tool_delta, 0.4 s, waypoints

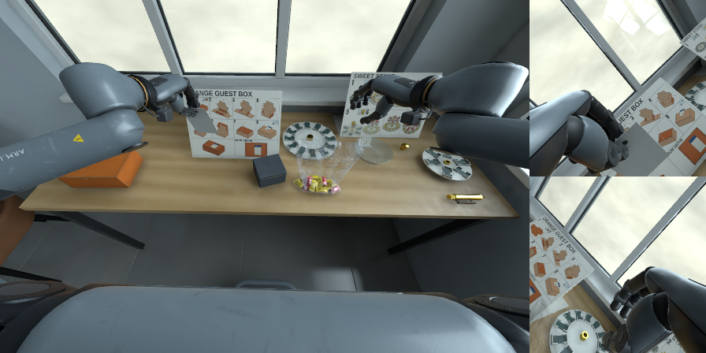R 262 289 420, -12 92 36, -34 -38 86, 30, tips 17 24 124, 26 70 124, 6 70 125, -15 70 121. L -199 292 434, 11 92 37, -27 39 -88, 0, tips 17 -39 123, 24 -53 124, 6 -50 125, -13 -42 57. Base. Head 1 55. Camera 1434, 0 82 58, 100 0 0

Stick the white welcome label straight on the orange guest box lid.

R499500500500500500501t500499500i500500500m500500499r500500500 L463499463498505511500t501491497i500505498m500506497r500500500 B500500500
